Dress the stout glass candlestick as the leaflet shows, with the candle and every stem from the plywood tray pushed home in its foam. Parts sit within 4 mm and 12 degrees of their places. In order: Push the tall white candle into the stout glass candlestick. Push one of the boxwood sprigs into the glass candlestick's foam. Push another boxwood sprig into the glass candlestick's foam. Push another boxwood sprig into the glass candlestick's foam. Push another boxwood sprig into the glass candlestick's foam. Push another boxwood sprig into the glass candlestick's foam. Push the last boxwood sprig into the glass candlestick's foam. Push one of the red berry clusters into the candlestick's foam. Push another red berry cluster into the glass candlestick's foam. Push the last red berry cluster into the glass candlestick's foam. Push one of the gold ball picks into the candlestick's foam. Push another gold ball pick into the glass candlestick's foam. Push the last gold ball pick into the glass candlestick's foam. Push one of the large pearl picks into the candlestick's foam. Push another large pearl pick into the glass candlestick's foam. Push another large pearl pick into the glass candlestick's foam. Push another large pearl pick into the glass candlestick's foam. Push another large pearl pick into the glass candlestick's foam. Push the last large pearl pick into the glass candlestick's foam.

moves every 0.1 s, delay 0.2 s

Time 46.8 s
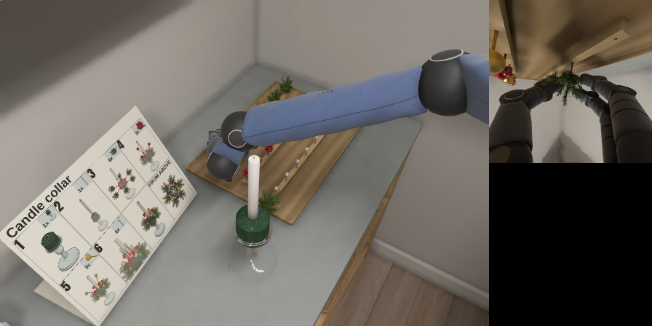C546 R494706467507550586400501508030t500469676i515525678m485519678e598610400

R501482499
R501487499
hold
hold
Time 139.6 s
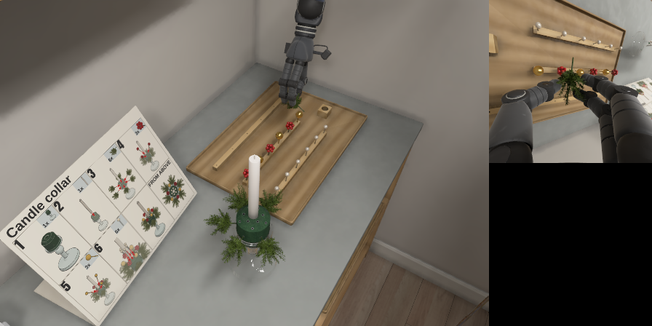C546 R540689490483587453460450423027t500472676i515527678m485515677e634552477

R505496468492471524500
R505497468492473525500e491511499
R505497469492475525500e492516498
R505497469493477526500
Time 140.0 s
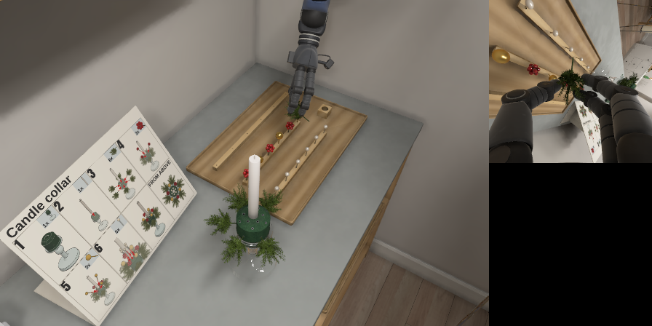C546 R541687477481574435516437424027t500472676i515527678m485515677e633552477

R504497468493479527500
R504497468493480527500
R505498468493482527500e491513500
R504498468493484528500
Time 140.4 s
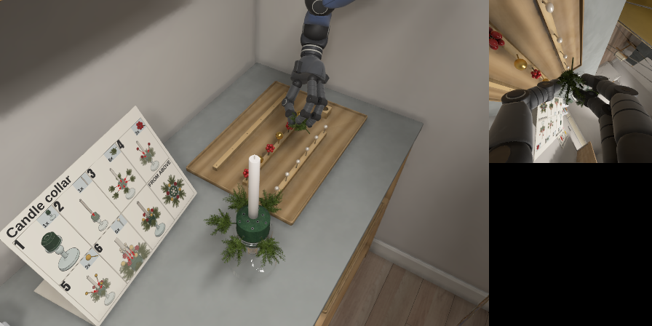C546 R542686463480559422563447444027t500472676i515527678m485515677e632556477

R505498468494486529500
R505498467494488529500
R505498467495490529500
R505498466496492529500
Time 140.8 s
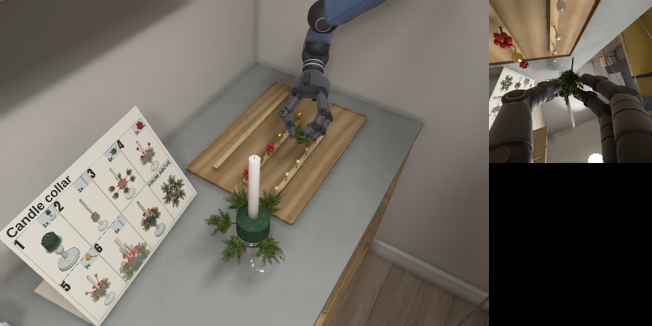C546 R543686450480543412591476467027t500472676i515527678m485515677e632559477

R505498466496494529500
R505497465497496529500
R505498465498498529500
R504498464498500529500
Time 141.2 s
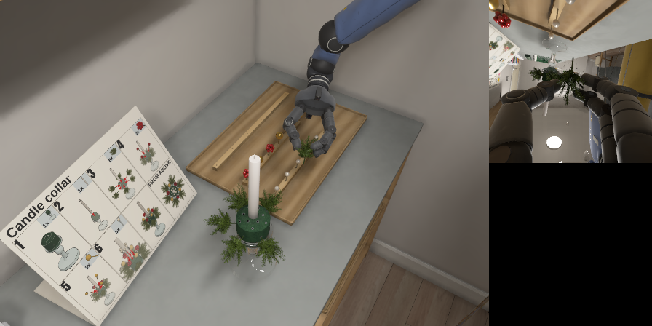C546 R544685435477529407597515481027t500472676i515527678m485515677e636563476

R504498463499501529500
R504499462501503529500
R504499461501505529500
R503499460502506528500
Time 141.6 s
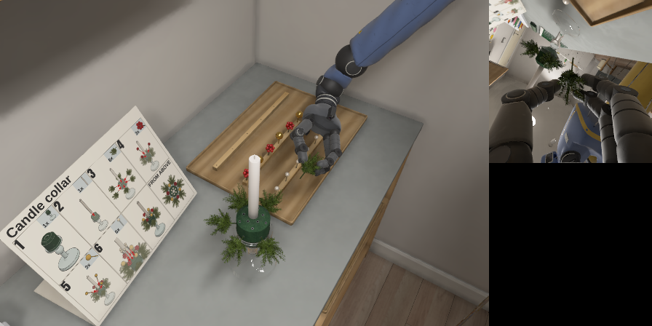C546 R546685420471516406582555484027t500472676i515527678m485515677e641568475

R503499458503507527500
R502499456504508527500
R502500454505509526500e495518497
R500500452505509524500
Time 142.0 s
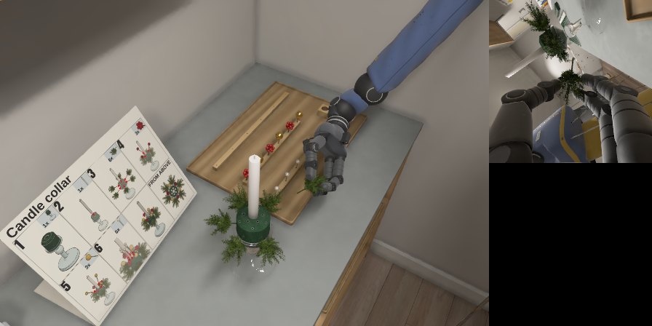C546 R546685403461505408552584483027t500472676i515527678m485515677e644573474

R496500452505509522500
R493501457505508518500
R490501465504507514500
R487501478503505509500
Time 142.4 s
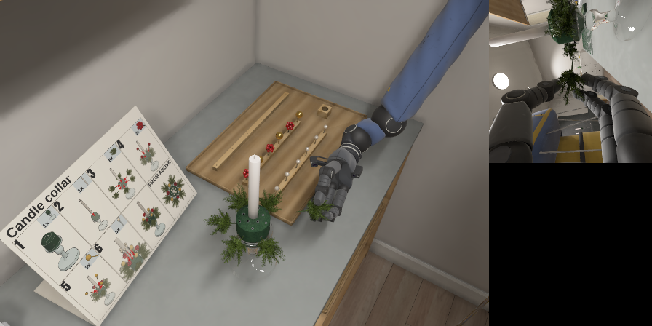C546 R545685383450496413516598487027t500472676i515527678m485515677e641581473

R486500488502502504500
R491499496501501502500t500505499m500499500
R497499498t500504499i500495499
hold
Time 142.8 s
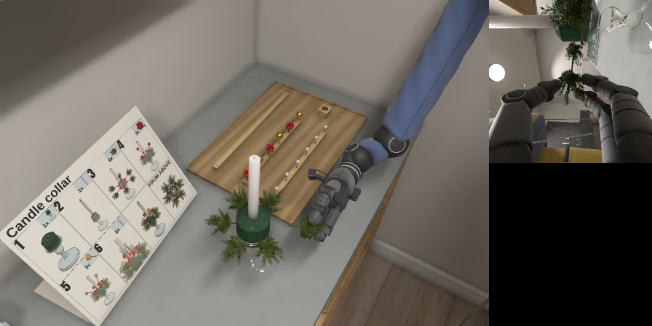C546 R540685374445493417501600491027t500472676i515527678m485515677e637588471

hold
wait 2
R500500499
hold
hold
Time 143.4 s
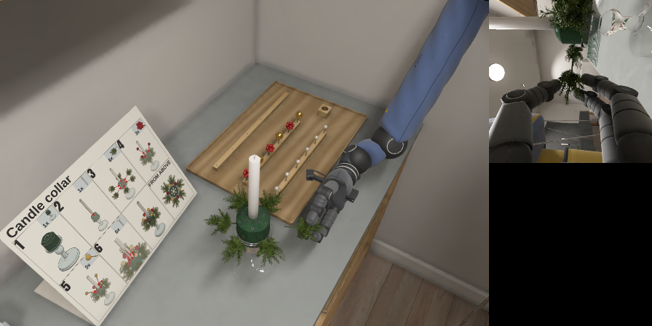C546 R539685373445493417500600491027t500472677i515528678m485515678e636588471

hold
R498499500
R495499500500499501500
R492500500500499503500
R489500501501499504500
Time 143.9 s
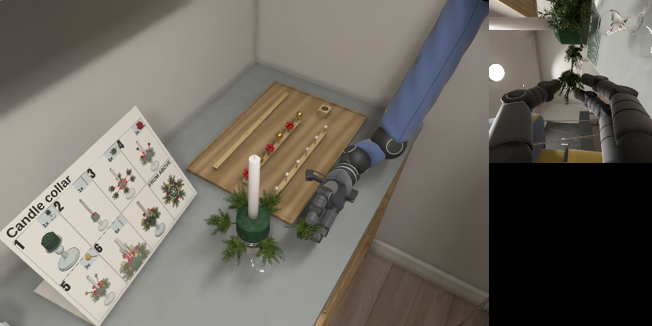C546 R538686374445493417500600491027t500472677i515528678m485515678e636589471

R488500501501499503500
R488499500500499503500
R490499500
R492499500
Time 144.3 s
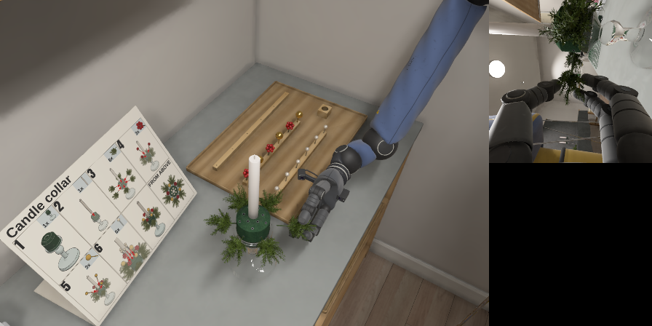C546 R534686375447491416496600492027t500472677i515528678m485515678e633591471

R492499499
R492499499
R493499499
R494499499e494501500
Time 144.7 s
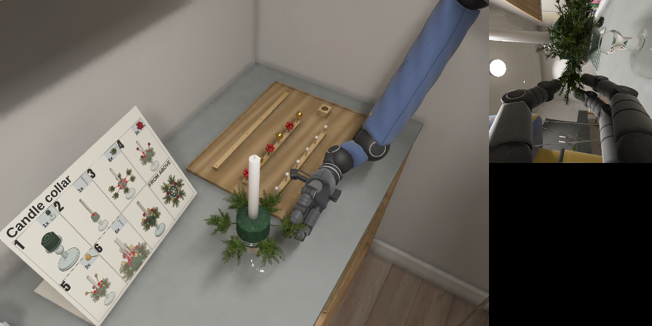C546 R529687375447490416494599491027t500472677i515528678m485515678e630593470

R496499499
hold
R499499499t500505499i500495498
Rt500506499i500494498
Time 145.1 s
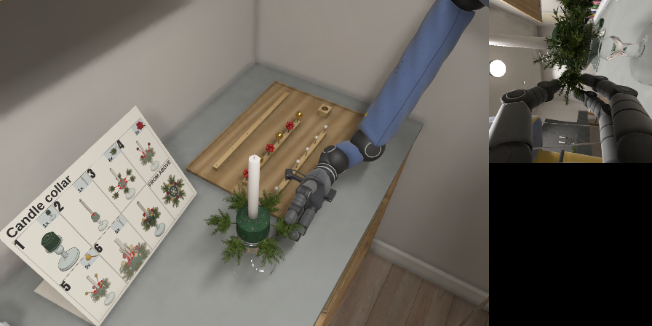C546 R527687375447490416494599491027t500471677i515527678m485515678e628593470

hold
Rm500499500
Rt500505499i500496499
R500499499t500502500i500499500
Rt500499500i500501500m500501500
R501499499t500498500i500502500m500503500
R501499500t500496500i500504500m500504500
Rt500495500i500505500m500506500
Rt500487499i500512500m500522500
Rt500482499i500518500m500531500
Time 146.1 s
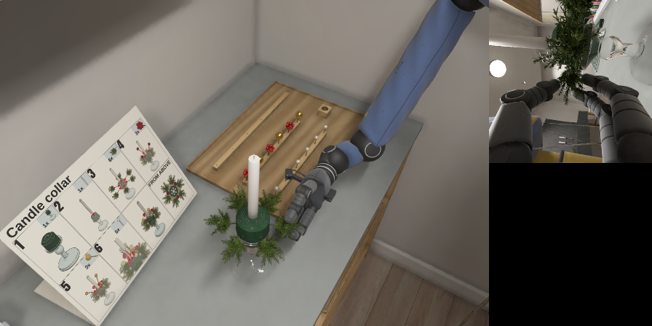C546 R527687375447489416494599491031t500469677i515529678m485516677e628594470

R501499500t500488500i500513500m500534500
R506500507m500524499
R512501516m500506500
R515501521500499499500m500497501
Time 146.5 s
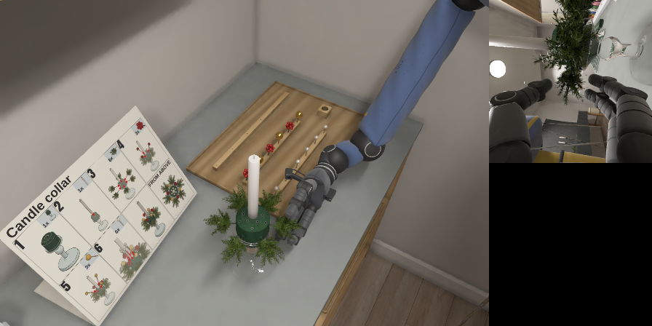C546 R527687376447490416494599491067t500453676i515544678m485542677e628593470

R514500523501499498500
R510499525501497494500m500496501
R505497527502495489500
R498493528504493484500
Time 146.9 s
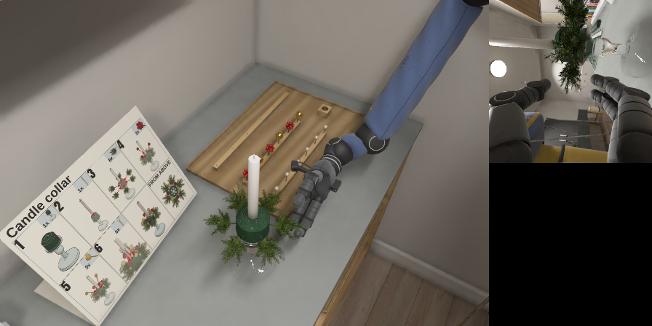C546 R532688384448491415496600492072t500452677i515545678m485548678e633590471

R494491529505491481500e511470507
R492489528506492479500e512474505
R491489525508493479500e508478504
R489489523509494479500e501480504
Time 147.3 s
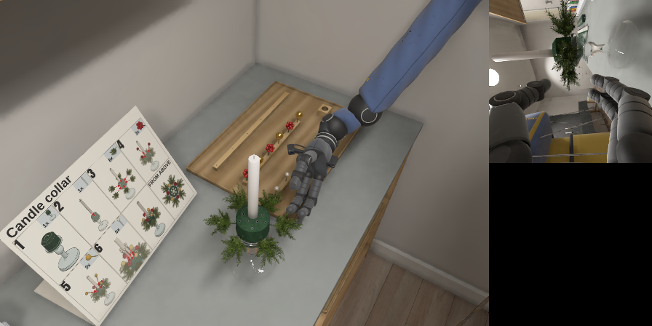C546 R532686397455504411518598496071t500453677i515546678m485546678e637579474

R488488522511495478500e497485503
R486487522512497477500e492488503
R486487523514499476500e488488503
R485488524516501475500e483488503
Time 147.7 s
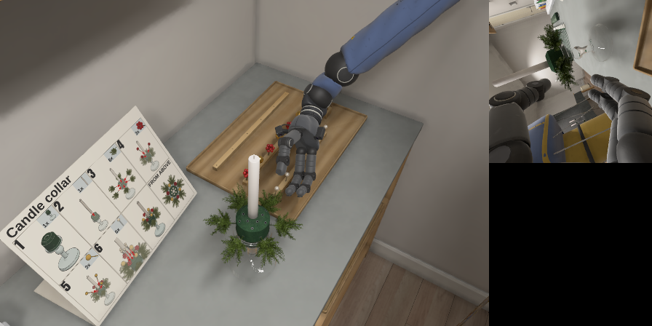C546 R529683408467526410548588508071t500453677i515546678m485546678e640571475

R484487525518504475500e481487503
R482487525519508475500e480486502
R482488525520512475500
R481490525520515476500
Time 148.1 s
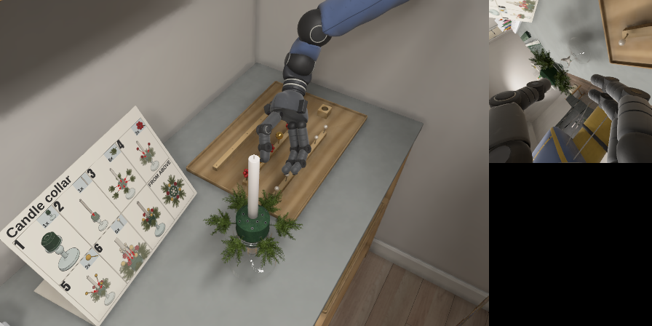C546 R523679419478554419576562521071t500453677i515546678m485546678e636565476

R480493527520517478500
R479497529519518479500
R479503528517517481500
R480511523515515485500
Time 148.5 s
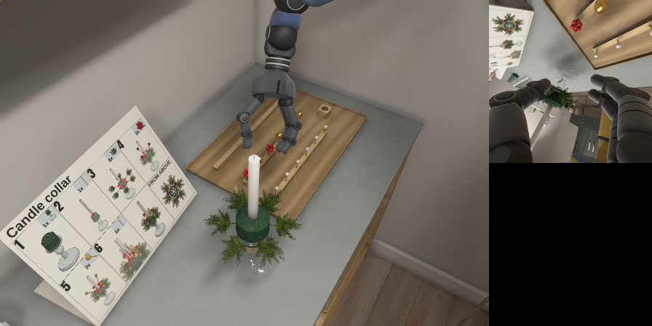C546 R515676432487579440595526514071t500453677i515546678m485546678e628561477

R483518516512511489500
R489522508507507493500
R493526501504503497500
R495532494
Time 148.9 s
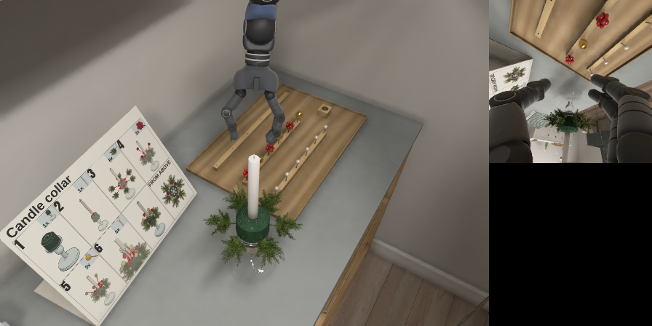C546 R507681444495591459600503495071t500453677i515546678m485546678e614562476

R496534491e482513496
R498530490e487512496
R499519492
R501508495
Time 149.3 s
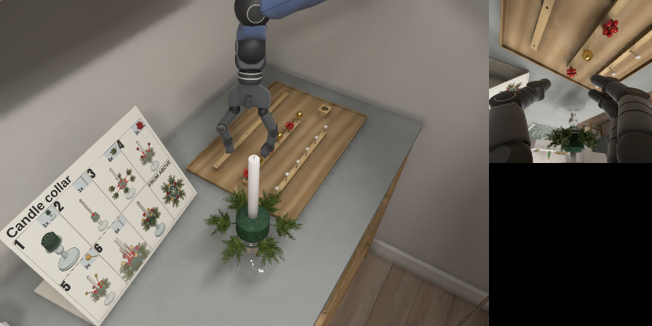C546 R505695443498592462600500493071t500453677i515546678m485546678e606567475

hold
hold
hold
hold
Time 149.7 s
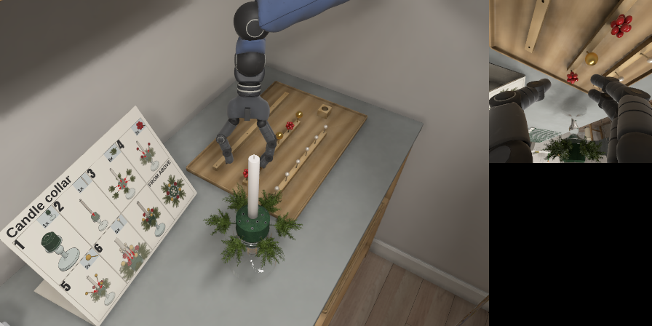C546 R505700441497593462600500493071t500453677i515546678m485546678e605569474

hold
R500498499
R499498499 B500502498
R497498499 B499503497
R495498499500499500500 B499505495
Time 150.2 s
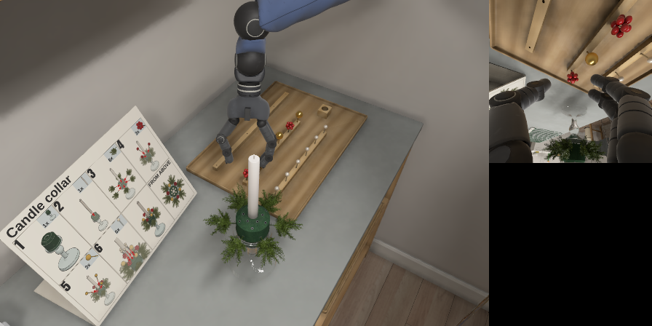C546 R504700441497593462600500492071t500453677i515546678m485546678e605569474

R494498499 B499506494
R493499499500499500500 B499507492
R492499500500498500500 B498509491
R491499501501498500500 B498510490
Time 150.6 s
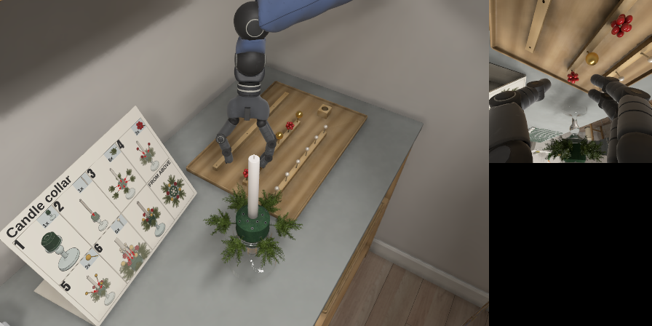C546 R504700441497593462600500492071t500453677i515546678m485546678e605570472

R489498500501498500500 B498511489
R488498500500497500500 B497512488
R487498501500497500500 B497513487
R486498501501497500500 B497514486
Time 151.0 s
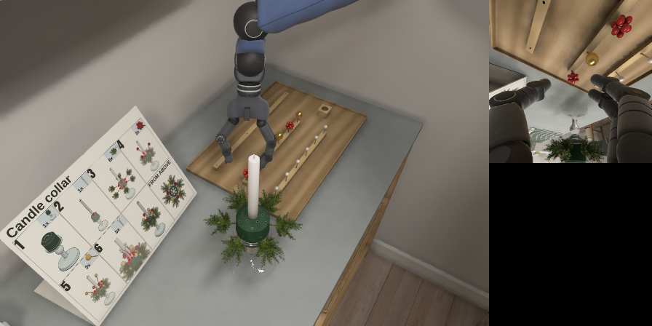C546 R504700441497593462600500492071t500453677i515546678m485546678e605570468

R485498501501497500500 B497515485
R485498500500497500500 B497516484
R484498500500497500500 B497516484
R483499501500497500500 B497516483
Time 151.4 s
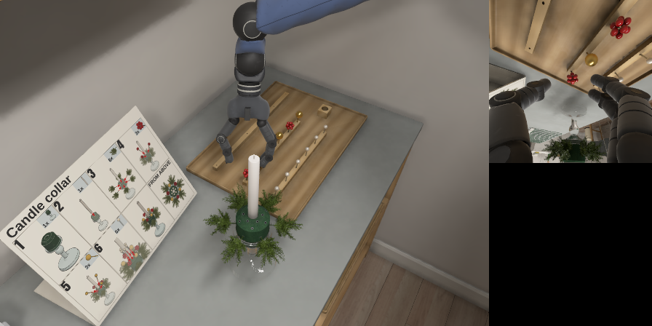C546 R504700441497593463600500492071t500453677i515546678m485546678e605571461

R483499501500497500500 B497516483
R484498501501497500500 B497517483
R483498501501497500500 B497517484
R483498501501497500500 B497516484
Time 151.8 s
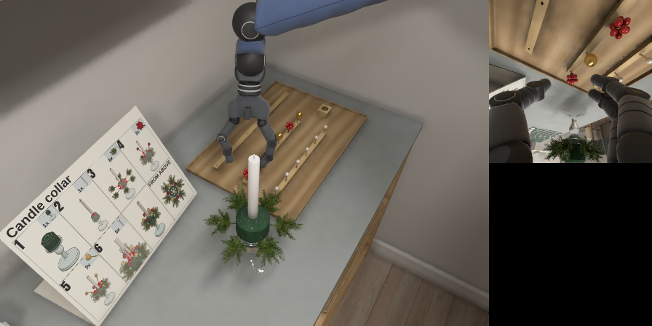C546 R505700442497592462600500492071t500453677i515546678m485546678e604572453

R484498500500496500500 B497516483
R485498501500496500500 B497516484
R485499501501497500500 B497516485
R485499500501498500500 B497515485
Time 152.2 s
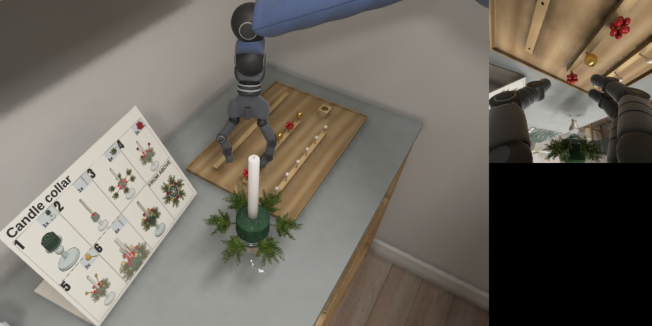C546 R505700442497592462600500492071t500453677i515546678m485546678e602572443

R487498500500497500500 B497514486
R488498500e476499494 B497512487
R488498500501498500500 B498512488
R490498501501498500500 B498511489
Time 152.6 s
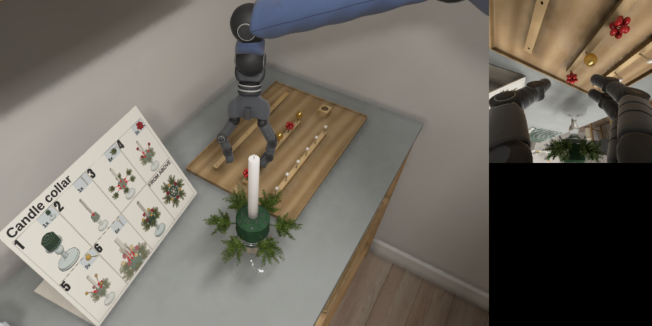C546 R505700441497592462600500492071t500453677i515546678m485546678e600573437

R490498500500498500500 B498510490
R493499499500498500500 B498508492
R494499499 B499507493
R495498499501499500500 B499506494
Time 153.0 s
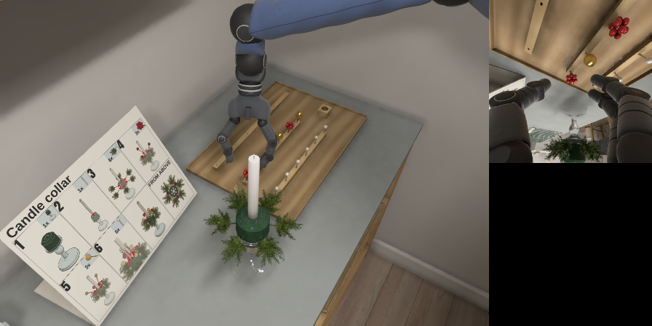C546 R505700442497592462600500492071t500453677i515546678m485546678e598572432

R496498500 B499504495
B499502497
hold
R500498498
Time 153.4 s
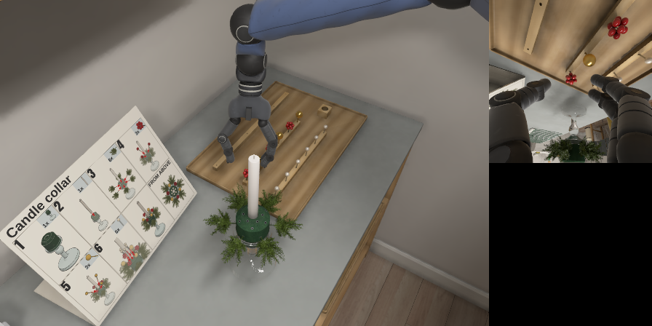C546 R505700442497593463600500491071t500453677i515546678m485546678e597572429

hold
hold
hold
Rt500507500i500493500m500493500
R501499498t500512500i500488500m500488500
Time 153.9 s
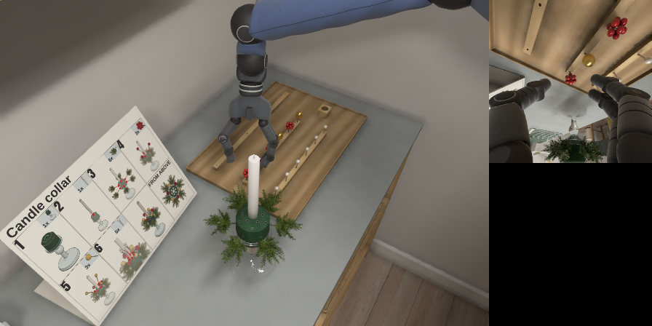C546 R505700442497593463600500491071t500453677i515546678m485546678e598572429

R500501497t500512500i500488500m500488500
R500502496t500513500i500488500m500488500
R500502495t500503499i500498499m500497499
R500502495t500506498i500495499m500495499
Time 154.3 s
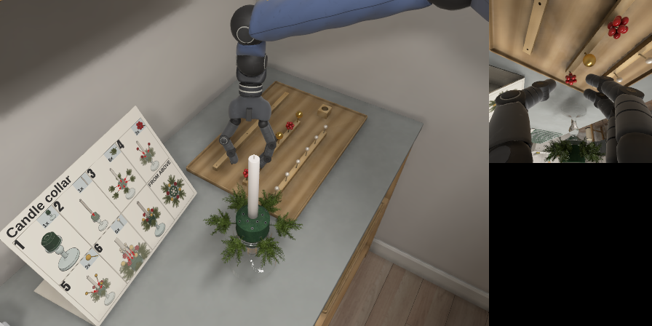C546 R505701441497593463600500491049t500463677i515535678m485535678e598572429

R500503496t500502500i500499500m500499500
R500504495t500505500i500497500m500497500
R499507494t500506499i500496499m500496499
R499510493t500501500i500499500m500499500
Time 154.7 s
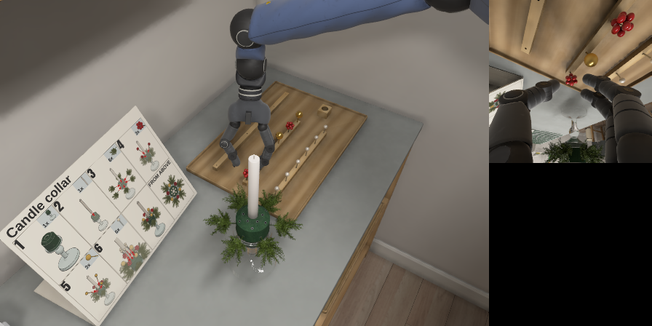C546 R505703440497593463600500491039t500470676i515531678m485530678e597573428

R500511493t500502500i500498500m500497500
R500511493t500497501i500500501m500500501
R500508494
R501504496
